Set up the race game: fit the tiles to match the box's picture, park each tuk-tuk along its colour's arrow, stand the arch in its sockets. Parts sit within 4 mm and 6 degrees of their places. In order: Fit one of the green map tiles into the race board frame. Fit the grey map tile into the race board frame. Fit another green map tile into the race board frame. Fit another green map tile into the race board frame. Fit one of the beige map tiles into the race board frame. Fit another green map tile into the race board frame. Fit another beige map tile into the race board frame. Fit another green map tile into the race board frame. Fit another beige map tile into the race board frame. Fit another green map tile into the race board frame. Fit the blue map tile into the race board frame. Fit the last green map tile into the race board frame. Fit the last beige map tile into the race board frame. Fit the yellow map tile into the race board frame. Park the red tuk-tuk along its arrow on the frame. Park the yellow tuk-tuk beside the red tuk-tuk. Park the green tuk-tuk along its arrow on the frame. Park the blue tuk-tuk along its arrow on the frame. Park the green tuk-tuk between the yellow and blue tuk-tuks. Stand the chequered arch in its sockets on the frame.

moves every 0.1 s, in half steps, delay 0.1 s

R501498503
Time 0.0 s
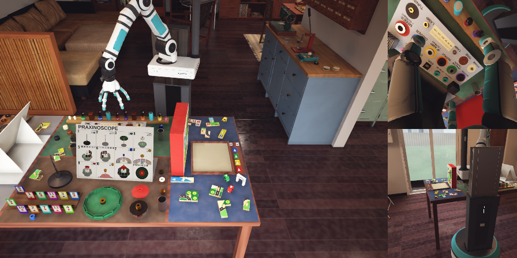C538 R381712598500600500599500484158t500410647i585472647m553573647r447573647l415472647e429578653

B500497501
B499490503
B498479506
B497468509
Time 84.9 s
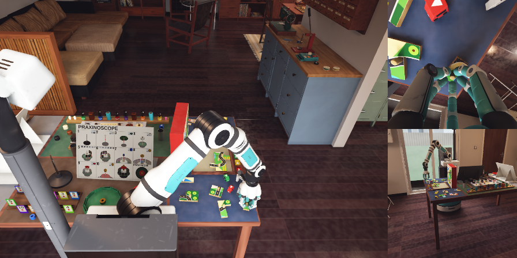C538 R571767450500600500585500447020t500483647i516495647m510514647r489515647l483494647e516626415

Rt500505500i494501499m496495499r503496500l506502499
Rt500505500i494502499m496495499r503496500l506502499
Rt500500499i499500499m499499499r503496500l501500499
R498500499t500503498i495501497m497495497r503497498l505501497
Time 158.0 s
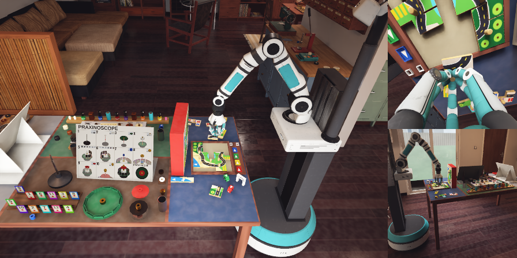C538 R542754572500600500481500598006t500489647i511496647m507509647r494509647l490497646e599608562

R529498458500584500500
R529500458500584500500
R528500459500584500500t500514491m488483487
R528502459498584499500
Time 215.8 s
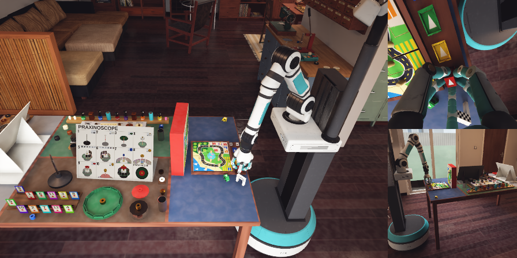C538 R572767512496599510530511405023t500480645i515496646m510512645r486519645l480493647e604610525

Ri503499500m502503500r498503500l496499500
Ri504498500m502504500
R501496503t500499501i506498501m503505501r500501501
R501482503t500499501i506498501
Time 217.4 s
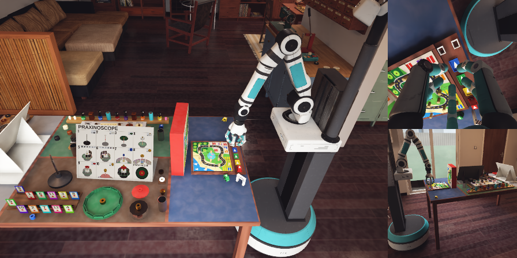C538 R569755558497600505518506402041t500472646i527491647m517523647r483523647l473491647e613600554

R491500625498512499500
R489498629498512499500
R490500631498512499500
R491500629498512499500
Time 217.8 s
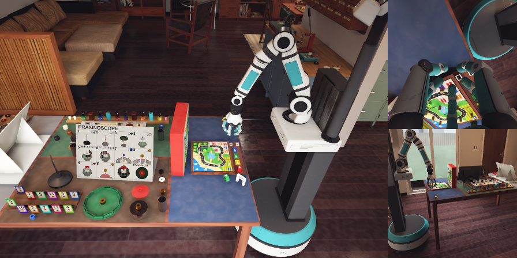C538 R567755583498600503511503401041t500472646i527491647m517523647r483523647l473491647e612601566

R490500631499510497500
R489500631501510498500
R489500629500512500500
R491502625498510499500
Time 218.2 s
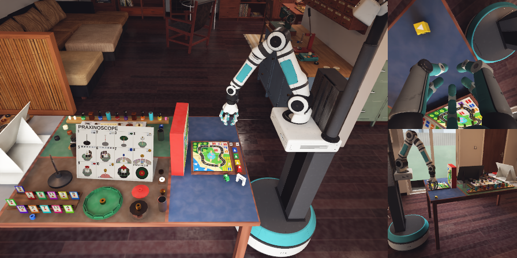C538 R565755611499600501503501400041t500472646i527491647m517523647r483523647l473491647e610606580

R492504617498508499500
R494514588501506498500
R496522554503504499500
R500522523
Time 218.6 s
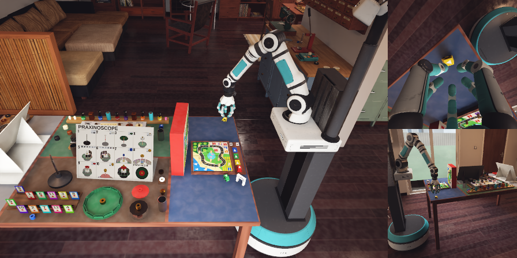C538 R564756635500600499496499400041t500472646i527491647m517523647r483523647l473491647e608613592

R500516506502502501500
hold
hold
R503498499
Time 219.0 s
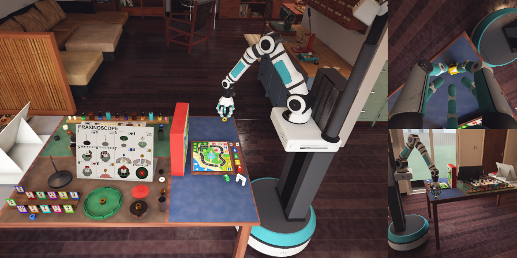C538 R563760638500600500495500400041t500472646i527491647m517523647r483523647l473491647e607616595

hold
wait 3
R501498496
hold
hold
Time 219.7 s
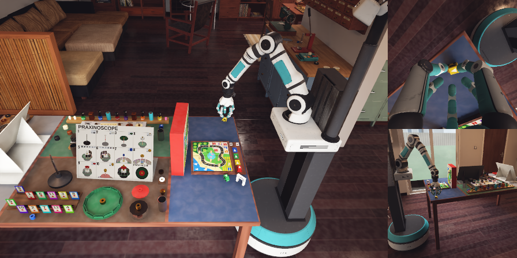C538 R563760638500600500495500400041t500472646i527491647m517523647r483523647l473491647e607616595

hold
R503510499
R503522499
R503532499
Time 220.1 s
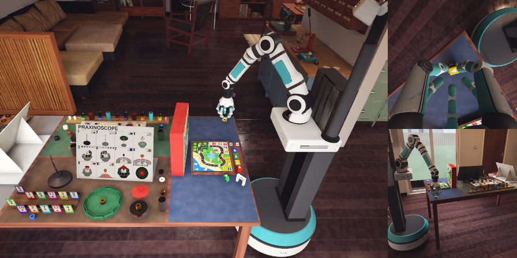C538 R563762637500600500495500400041t500472646i527491647m517523647r483523647l473491647e606616595

R502532501t500501500i498500500m499499500r501499500l502501500
R503526499t500505500i495501500m497496500r503496500l505502500
R503516499
R501508498t500505500i495502500m497496500r503496500l506501500
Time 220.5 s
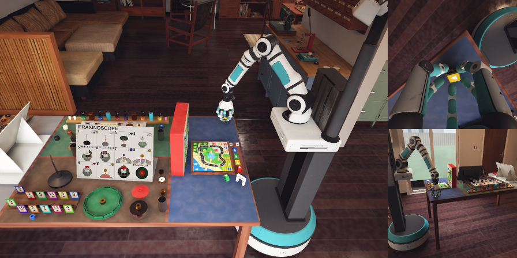C538 R563768637500600500495500400036t500475646i524492647m515521647r484521647l475492647e603620598

R501504498t500505500i495502500m497496500r503496500l506501500
Rt500505500i495502500m497496500r503496500l506502500
Rt500505500i500500499m499500500r504496500l501500499
Rt500505500i500500499m500500499r504496500l500500499
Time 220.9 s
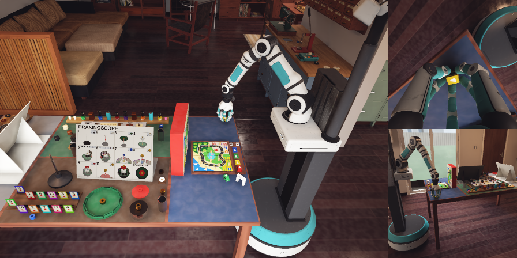C538 R563769637500600500495500400026t500481647i521493648m513518648r488516647l479493648e603621599

Rt500505500r503496500
Rt500501500i497501499m498497499r501498499l503501499
Rt500505497i490503496m493491496r505493495l510504496
Rt500510494i484505492m490486492r509487491l517506492
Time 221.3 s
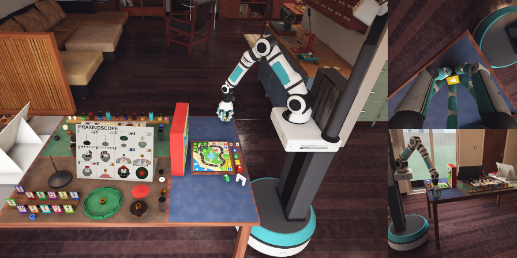C538 R563769637500600500495500400023t500483647i521493647m513518647r490514647l479493647e603621599

Rt500513492i482506490m488484490r511484489l520507489
R502496501t500508495i488504494m492489494r507489493l514505493
R503482499m491493495
R502464494i489503495r508489492l515505492
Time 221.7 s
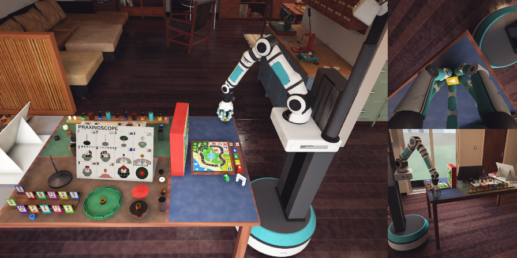C538 R563769637500600500495500400019t500484646i519494646m513515646r490514647l480493647e603621599

R505442476
R508430452500504500500
R511436421500510500500
R515450394498514499500t500509495i488503494m490493494r510487491l517506491
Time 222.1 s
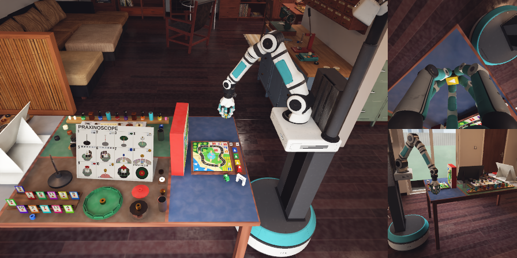C538 R564757631500600501493501400019t500484646i519494646m512515646r489514647l480493647e608613592

R518466381498520499500t500510495i486503493m489491493r511485490l519506490
R517474376500524500500t500511494i484504492m487490492r512484488l520507488
R517480376500526500500
R517482376497526501500
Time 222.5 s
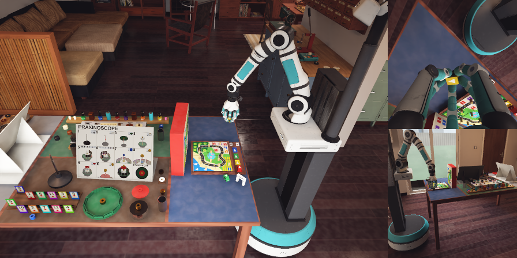C538 R567750605500600501478501403019t500485646i518494646m512515646r489514647l480493647e614603577

R517484376497526501500i485503492
R517484376498524499500
R517484378498524499500i494505497r511483488l517507490
R516484386498526499500i497507498m488491492
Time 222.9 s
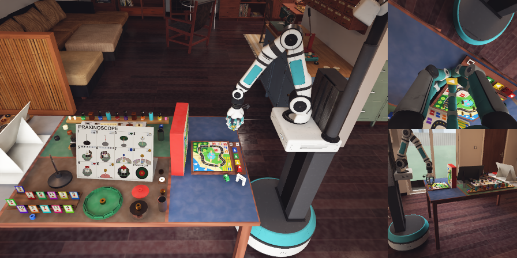C538 R570746579500600501460501408018t500485645i512492643m511515646r489515647l482493646e620598563

R513488411497526501500
R508492439497522501500
R505494465498516499500
R503496482498510499500t499510494i497507497m487491492r511482487l517508490
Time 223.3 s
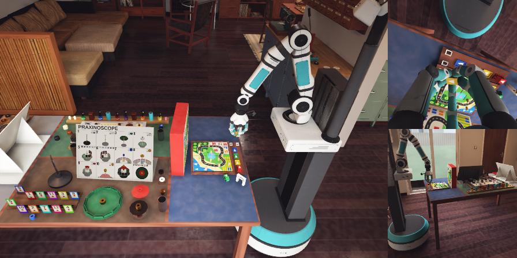C538 R572744562500600501445501416018t500486645i513493644m511515645r489515647l482493646e626595556

R501498492498506499500
Rt499510494i498507498r512481487
hold
Rt499509495i499507499r512481486
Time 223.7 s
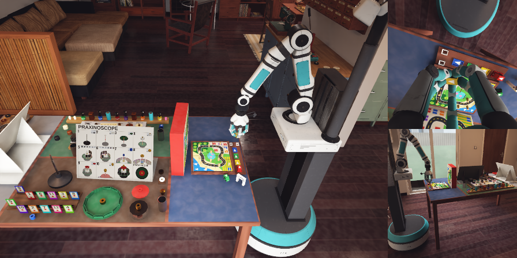C538 R572744560500600500442501419018t500486645i513493643m510515646r488515647l482493646e626595555

hold
hold
R501498503
R500500504t499509495i500507499r512480485l516509490
Rt499509495
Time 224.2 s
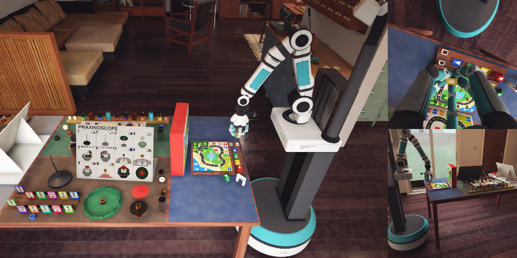C538 R572744560500600500442500418018t500486645i513494644m510515646r488515647l482493646e626595555

Rt499509495l516510490
R502498501t499509495i500507499
Rt498508495
Rt498508495r512479485 B501497500
Rt498508495 B505487500
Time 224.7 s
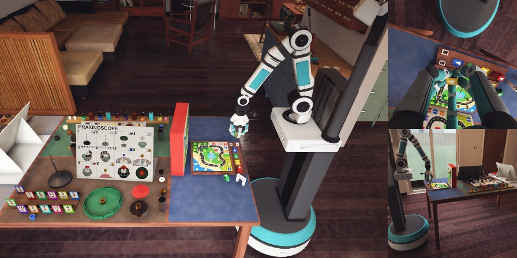C538 R572744560500600500442500418018t500486645i514494644m510515646r488515647l482493646e626595555

Rt498508495m488491492 B511474500
Rt498508495l516511489 B517460500
Rt498508496i499506499r513479485 B521451500
Rt498508496l516511490 B523445500
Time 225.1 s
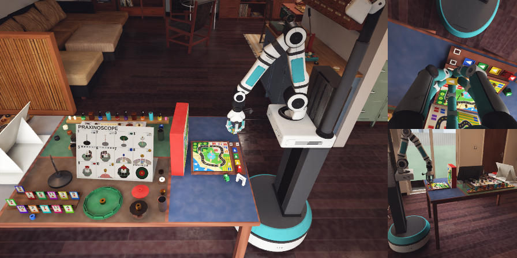C538 R567744572500600500442500418018t500486645i514495644m510516646r488514647l482493646e622595565

Rt498508496 B523445500
Rt498508495 B522448500
Rt498508495l516512489 B519455500
Rt498508495r513480484 B515465500
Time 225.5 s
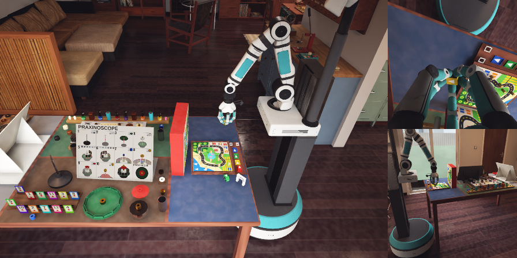C538 R557744596501600500442500418018t500486645i515495645m510515646r488514647l482493646e612595588

Rt498508496 B509478500
Rt498507496l515512490
Rt498507496
Rt498507496i499505499
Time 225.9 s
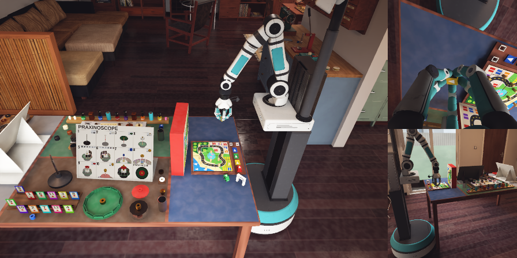C538 R554744604501600500442500418019t500486645i515495645m511516646r489515647l482494646e608595598

Rt498507496l515512490
Rt498507496l515513490
Rt498507496
Rt498507496
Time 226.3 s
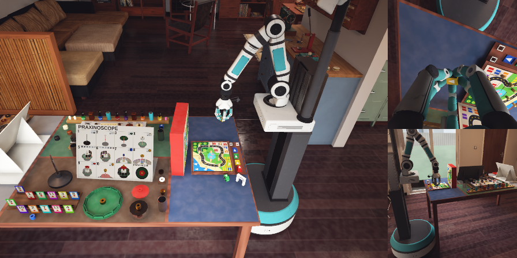C538 R554744603500600500442500418019t500486645i515494645m511516646r489515647l482494646e608595598

Rt498507496
Rt498507496
Rt498507496
Rt498507496
R503500493500502500500t498507496
R505502476500506500500t498507496i499506498
R505506453502512501500t498507496
